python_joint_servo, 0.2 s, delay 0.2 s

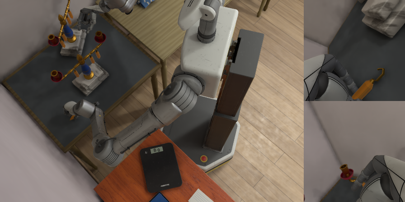R joints 59 60 -77 114 11 -32 140, 678 -74 332, 15 79 -59, 98 -19 0, 16, tips 15 28 134, 16 74 136, 7 47 80, -11 44 71. L joints 43 50 -82 86 9 -41 57, 678 292 17, 15 31 -94, -91 42 0, 4, tips 16 -35 134, 17 -63 135, 7 -47 76, -11 -43 68. Torso joints 816. Base. Camera -29 705 1702, 17 -34 -92, -95 -31 -7
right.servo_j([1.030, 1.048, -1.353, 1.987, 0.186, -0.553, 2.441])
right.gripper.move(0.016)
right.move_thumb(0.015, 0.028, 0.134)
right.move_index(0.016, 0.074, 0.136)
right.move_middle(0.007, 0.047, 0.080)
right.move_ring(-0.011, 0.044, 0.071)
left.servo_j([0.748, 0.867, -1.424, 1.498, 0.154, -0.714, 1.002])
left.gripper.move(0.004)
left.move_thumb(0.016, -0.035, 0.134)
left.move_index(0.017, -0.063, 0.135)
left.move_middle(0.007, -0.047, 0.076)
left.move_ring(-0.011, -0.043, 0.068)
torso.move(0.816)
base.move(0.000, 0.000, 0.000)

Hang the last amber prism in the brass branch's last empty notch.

left.servo_j([0.758, 0.881, -1.425, 1.523, 0.170, -0.727, 0.995])
left.gripper.move(0.000)
left.move_thumb(0.017, -0.048, 0.130)
left.move_index(0.019, -0.049, 0.131)
left.move_middle(0.007, -0.047, 0.071)
left.move_ring(-0.010, -0.044, 0.063)
